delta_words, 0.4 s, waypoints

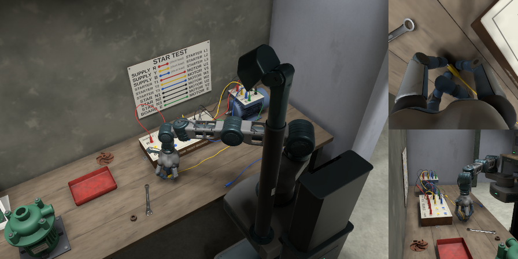R -196 1226 1045, -5 100 -4, 86 6 51, 0, tips 0 -31 156, 20 0 158, 0 -24 98, -19 0 157. Base. Camera 2006, -4 67 74, 100 7 0

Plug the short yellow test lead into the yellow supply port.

R right 1 down 3 away 1 tipaway 0t500496502i500500499m500500500r500500499 B500500500
